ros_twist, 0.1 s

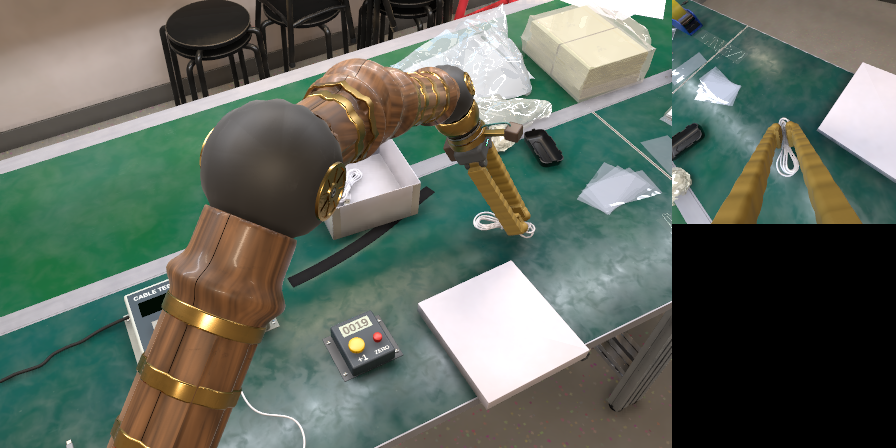R 994 535 60, 40 -32 -86, -70 -71 -6, 8. Camera 363 -54 994, 26 60 -76, 90 -43 -3

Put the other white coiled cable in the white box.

twist: {linear: {x: -0.052, y: 0.058, z: 0.211}, angular: {x: 0.07, y: -0.06, z: 0.33}}
gripper: {position: 0.007}
